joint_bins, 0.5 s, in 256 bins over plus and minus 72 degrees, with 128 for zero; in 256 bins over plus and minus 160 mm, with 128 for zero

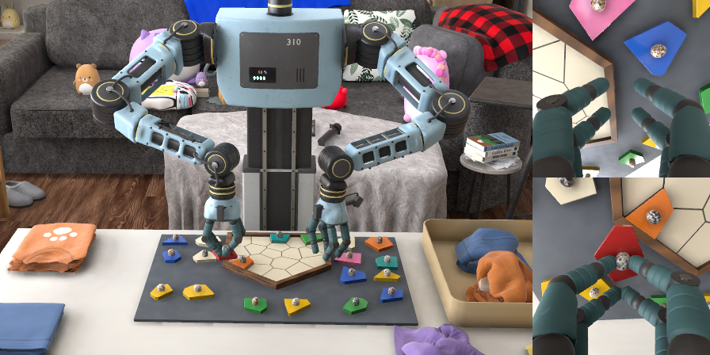R joints 65 40 -97 108 60 -74 -14, 403 -124 887, 7 0 -100, 5 100 0, 9, tips 19 -11 130, 19 14 130, -19 6 128, -19 -6 128. L joints 56 43 -90 111 -123 74 106, 378 121 875, 3 -6 -100, 82 58 -1, 24, tips 19 20 131, 19 -20 131, -19 -20 131, -19 20 131. Torso joints 811. Base. Camera 2037 26 1755, -92 -3 -39, -3 100 0

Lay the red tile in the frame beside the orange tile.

117 110 136 120 120 116 203 0 128 128 128 128 128 128 128 128 128 128 128 128 136 112 135 77 145 124 90 55 128 128 128 128 128 128 128 128 128 128 128 128 128 128 128 128
